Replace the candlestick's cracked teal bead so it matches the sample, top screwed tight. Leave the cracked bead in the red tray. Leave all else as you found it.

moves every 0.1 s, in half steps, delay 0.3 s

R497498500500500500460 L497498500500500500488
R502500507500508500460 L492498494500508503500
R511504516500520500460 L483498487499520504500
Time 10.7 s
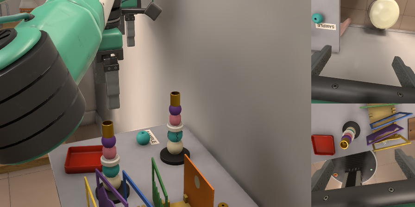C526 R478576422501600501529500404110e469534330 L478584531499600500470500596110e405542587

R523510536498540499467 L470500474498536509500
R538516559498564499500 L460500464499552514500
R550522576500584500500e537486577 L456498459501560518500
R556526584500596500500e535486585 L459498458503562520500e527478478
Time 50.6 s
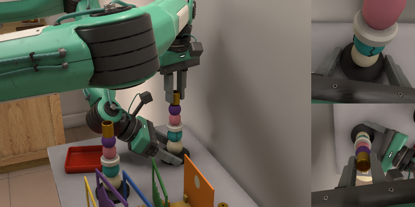C526 R512603471500600499426500433024e487540381 L513643471581558510512500401076e447553535

R496492499500378503500
R496492499500378503500e502510504
R497490500500378503500e500504503
R497488500500378503500
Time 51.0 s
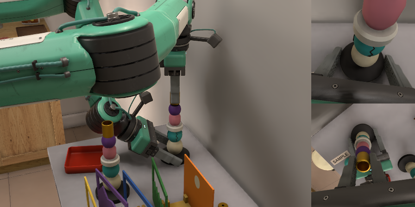C526 R512603471501600500506500400024e488543381 L513643471581558510512500401076e447553535

R497488500500386503500
R496488499500426503500
R496488499499470502500
hold
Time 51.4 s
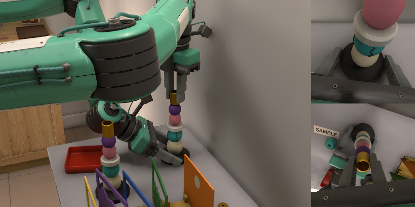C526 R512603471501600500580499440024e488544381 L513643471581558510512500401076e447553535

R496490502
R497498500500500500500
hold
hold
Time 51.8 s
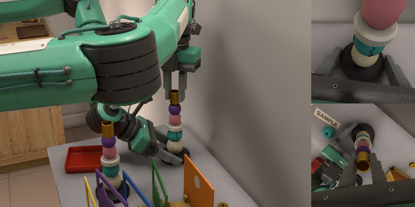C526 R512603471501600500592499460024e488545380 L513643471581557510512500401076e447553535

hold
R497498500
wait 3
R497498500500508500511
R497494500500550500500
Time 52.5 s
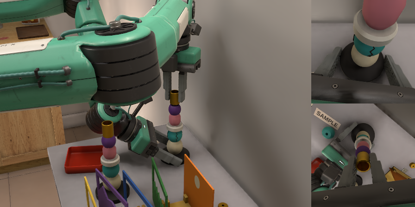C526 R512603471501600500592499460024e488546381 L513643471581557510512500401076e447553535

R497490500500596500500
R497492500500620500500
R498498499500624500500
R498502499500626500500e499490504
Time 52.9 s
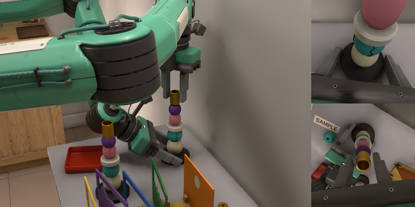C526 R512602471501600500580499440035e488545381 L513643471581557510512500401076e447553535

R498500499500626500500
R497498500500624500500
R497502500500624500500
R497502500498624499500
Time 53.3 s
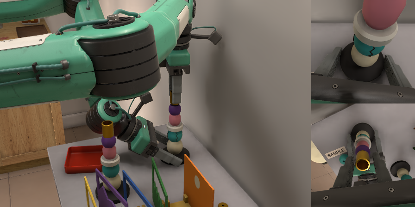C526 R512602471500600500503500400035e488544381 L513643471581557510512500401076e447553535

R497500500498624499500e498488506
R497498500498624499500
R497500500500616500466
R499500502500572500500
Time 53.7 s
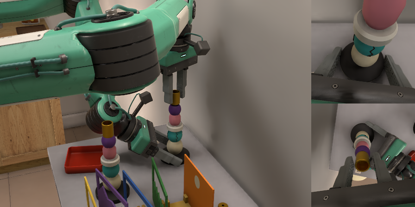C526 R512603471500600500423500436035e487542381 L513643471581557510512500401076e447553535

R498500499500514500500
R498500499500450500500
R498498499500404500500e502510501
R498498499500380500500
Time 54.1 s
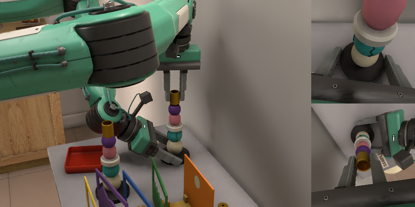C526 R512603471500600500400500495024e487539381 L513643471581558510512500401076e447553535

R497498500500376500500
R497498500502378501500
R497496500502376501500e502510501
R497494500502376501500
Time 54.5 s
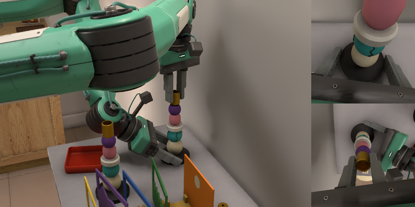C526 R512603471500600499426500433023e487541381 L513643471581558510512500401076e447553535

R497494500502378501500
R497492500502378501500
R497490500502378501500
R497490500500378503500e500506503
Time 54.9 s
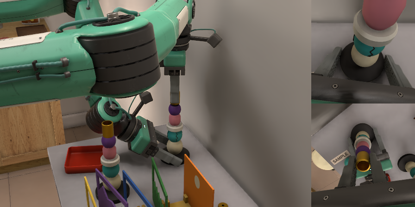C526 R512603471501600499505499400023e488543381 L513643471581558510512500401076e447553535

R498494499499386502500e501506506
R497496500500426500500
hold
R497498500
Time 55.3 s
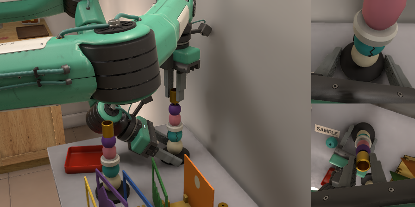C526 R512602471500600500580500440023e488545381 L513643471581558510512500401076e447553535

R498498499500500500500
hold
R497496500
R497484500
R497470498 L498498499501500498522
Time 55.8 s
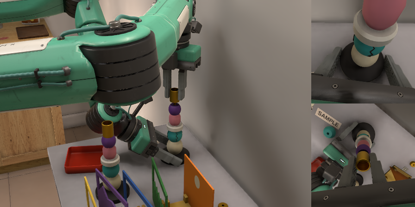C526 R512602471500600500591500459023e488546381 L513643471581558510512500401076e447553535

R493462477500504500500
R488466453500508500500 L497496500
R481480423500514500500 L488486499
R475496402500518500500 L477472497
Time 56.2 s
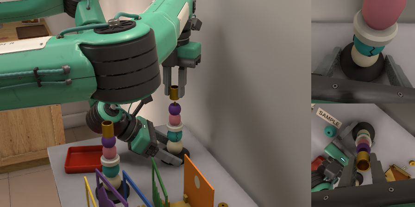C526 R512599471500600500591500459023e488544380 L513643471581557510512500401089e447553535

R472502392500520500500e480500399 L464446495499500504500
R472504392499520502500e474502399 L455422496499500512460
R472502392499520502500e469504403 L466404499499498522460
R472506392499520502500e463508403 L482396501497498530461
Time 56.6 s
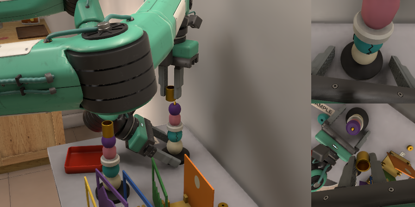C526 R509595456500600500587500451023e486543365 L511640471581557510512500401098e447551536

R474504396500520500500 L491394498495500536500
R477504406500518500500 L493402500494500534500
R483500431498514499500 L494424501495500526500
R487500457497508500500 L496450502497500518500
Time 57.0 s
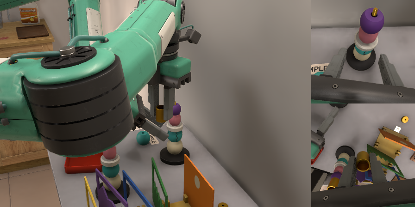C526 R503596433500600500579500439023e479543343 L504622470573568510513501401050e442534540

R493498482497504500500 L497476500
L499492502500500503500
hold
hold
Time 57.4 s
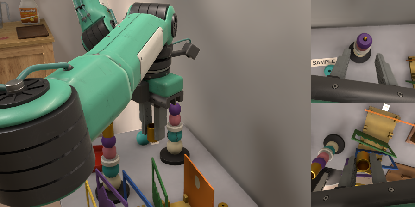C526 R500597418500600500573500431023e471545329 L503606470558581507512500401045e437522543

hold
hold
R499498502
R498500503
hold
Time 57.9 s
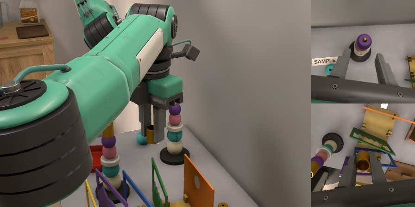C526 R499597417500600500572500431023e471545329 L503605470557582507512500401045e437521543

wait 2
L506506502
L518514503
L529520505
L534522506
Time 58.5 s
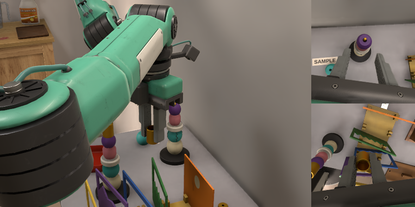C526 R499598417500600500572500431023e471545329 L503606470557582507512500401045e437521543

L529518505
L519512505
R497496500 L509504502
L502500501
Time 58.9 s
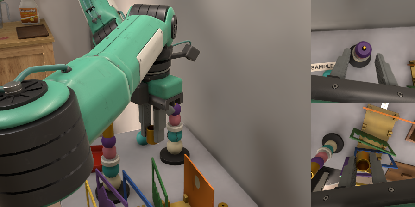C526 R499598417500600500572500431023e471545329 L509610471557582507512500401045e439525541

hold
L498498503500500500479
hold
hold
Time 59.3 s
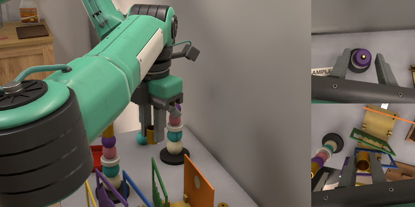C526 R499598417500600500572500431023e471545329 L512612471557582507512500401045e440527541

hold
L497496500
L497484500e498490496
L497470500
L497448500
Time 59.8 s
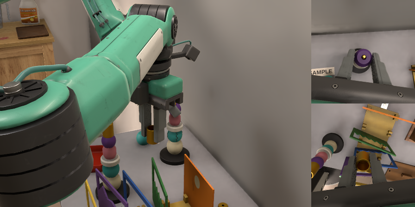C526 R500598417500600500572500431023e471545329 L512612471557582507512500401030e440527541

L494438501
L482450497
L468484493
L457526487
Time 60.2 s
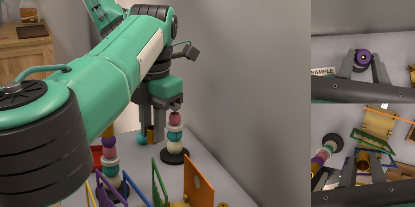C526 R500598417500600500572500431023e471545329 L512606471557582507512501401030e438523541

L451558485e513520490
L453582486e520534487
L459592488e525548484
L465600490e528560484
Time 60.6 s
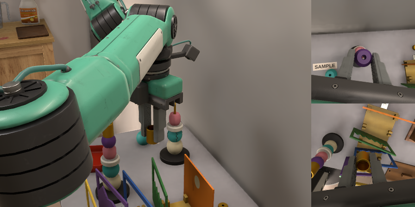C526 R499597417500600500572500431023e471545329 L507602469557582507512500401030e437521542

L468600493e525564487
L474590495e521562489
L482578497e517556491
L491556498e513544490
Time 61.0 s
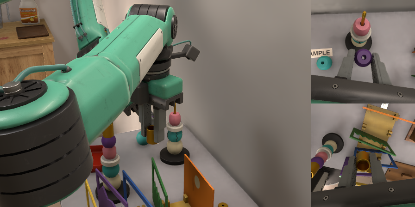C526 R499598417500600500572500431023e471545329 L498621467557582508512501401030e441529539

L494538501e509532492
L496518502
L497504500
hold
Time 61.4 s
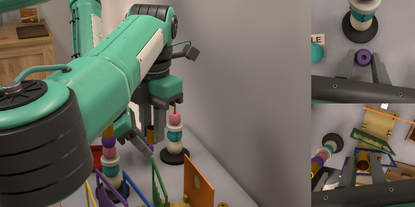C526 R500598417500600500572500431023e471545329 L495638466557582507512501401030e445540536

hold
hold
L499504502
L499510502
L497514500
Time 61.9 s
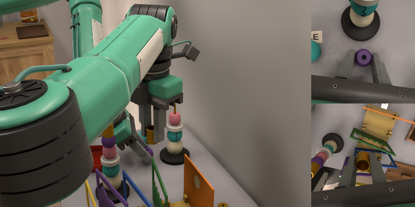C526 R499598417500600500572500431023e471545329 L494640466557582507512501401030e446542536

L497514500498500499515
hold
hold
hold
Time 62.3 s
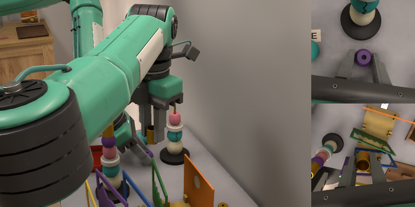C526 R500598417500600500572500431023e471545329 L495643466557582507512500401030e446544536

hold
L497490500
L496474502
L496448502
L499426504
L513412510
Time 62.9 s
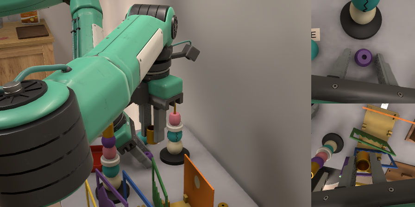C526 R500598417500600500572500431023e471545329 L494643466557582507512500401045e446544536

L528410516
L535414517e479446511
L533424516
L524444511
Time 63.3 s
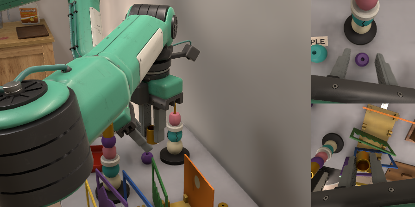C526 R499598417500600500572500431023e471545329 L495630466557582507512500401045e443535539

L515464509
hold
L500494503
hold
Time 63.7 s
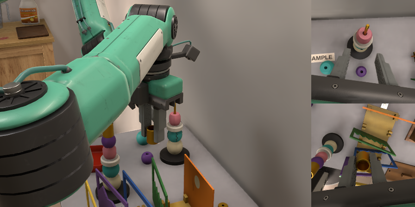C526 R499598417500600500572500431023e471546329 L502615469557582507512500401045e439525541

hold
L506504502
L518512503
L529522505
L534524506
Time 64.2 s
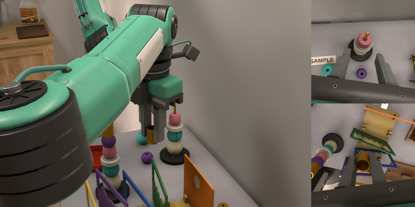C526 R499598417500600500572500431023e471546329 L503613470557582507512500401045e438525542

L529520505
L522512504
hold
hold
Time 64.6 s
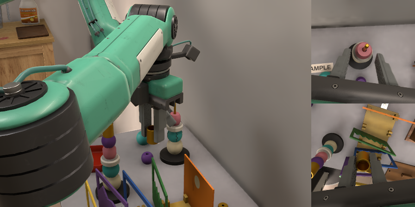C526 R500598417500600500572500431023e471546329 L510617471557582507512500401045e440529540

hold
L499498502500500500478
L499498502
hold
hold
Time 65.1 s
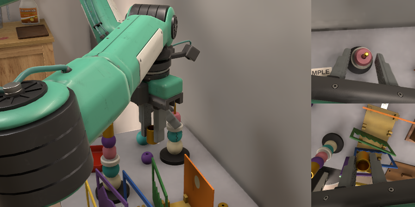C526 R499598417500600500572500431023e471546329 L512619471557582507512500401045e441530540

L497490500
L497478500500500500494
L497456500
L497434500e486462502
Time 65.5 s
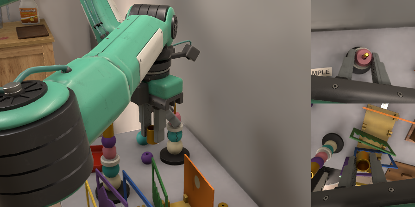C526 R500598417500600500572500431023e471546329 L512619471557582507512500401028e441530540

L499420502e483456502
L499420504e482462507
L504444518e485478513
L516478538e489496521
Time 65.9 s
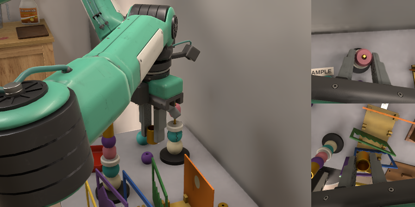C526 R500598417500600500572500431023e471546329 L512611471557582507512500401028e439526540

L518520555
L514552564
L501574561
L488586551501500498500
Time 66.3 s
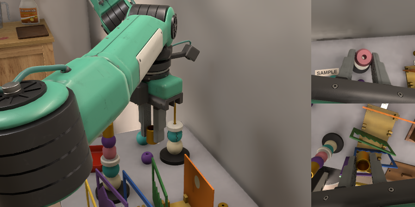C526 R499598417500600500572500431023e471545329 L514599474557582507512500401028e436520543

L477592540
L472596536e504552521
L473594532
L479584524
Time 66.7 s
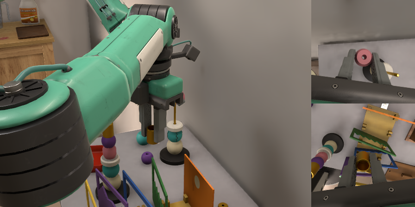C526 R500598417500600500572500431023e471545329 L515614486557582507512500401028e435528551

L485566513
L492548507
L496526502
L497510500
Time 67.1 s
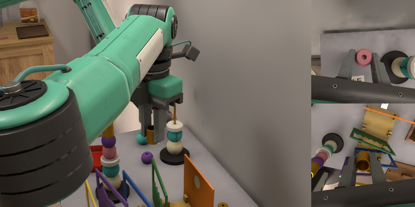C526 R499598417500600500572500431023e471545329 L510633493557582507512500401028e436539555

hold
hold
L499504502
L499510502
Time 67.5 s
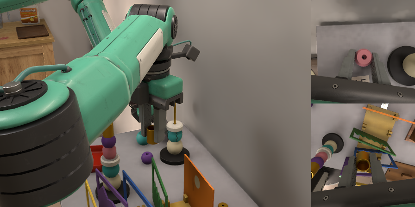C526 R500598417500600500572500431023e471545329 L509640494557582507512500401028e437544555

L497514500
L497514500500500500515
hold
hold
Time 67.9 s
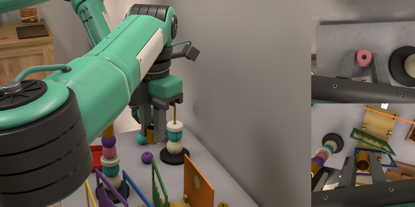C526 R499598417500600500572500431023e471545329 L509642494557582507512500401028e437545555

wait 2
L497488500
L494472501
L490446497
L483426492500500500511e488448503
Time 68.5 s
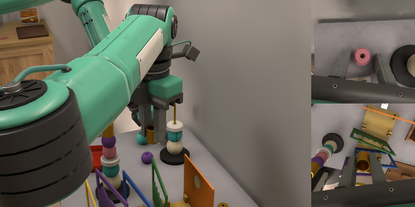C526 R499598417500600500572500431023e471545329 L509644494557582507512500401043e437546555

L473412479e487438497
L466412466e489440491
L468420450e497450480
L475434438e508458463
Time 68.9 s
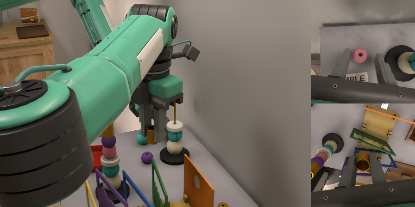C526 R500598417500600500572500431023e471545329 L508634493557582507512500401047e435539556

L488460427
L503484424
L509500439
L510506465
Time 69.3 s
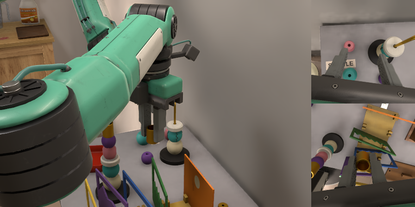C526 R499597417500600500572500431023e471545329 L502617483557582507512500401054e434528552

L504502485498500499500
hold
L497498500
hold
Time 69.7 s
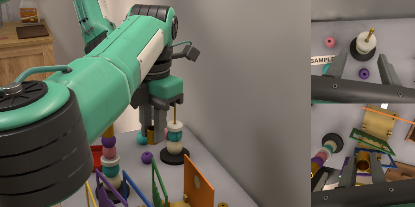C526 R500598417500600500572500431023e471545329 L503616471557582508513501401054e439528542

L499500502
L508506503
L516512505
L528520506
